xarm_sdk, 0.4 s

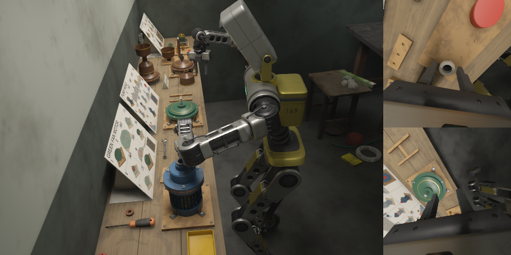R 329 -419 282, 0 0 -100, -98 19 0, 44. L 380 53 45, 0 0 -100, -91 -42 0, 48. Base. Camera 195 1229 1064, 11 -81 -57, -99 -8 -8
right.set_servo_cartesian([329.2, -419.3, 281.9, 179.9, 0.0, -100.9])
right.set_gripper_position(337)
left.set_servo_cartesian([380.2, 52.6, 45.2, -179.7, 0.0, -64.9])
left.set_gripper_position(372)
base.move(0.0, 0.0, 0.0)

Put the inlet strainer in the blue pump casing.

left.set_servo_cartesian([380.0, 52.9, 44.5, -179.7, 0.0, -64.9])
left.set_gripper_position(63)
base.move(-0.1, -0.1, 0.0)
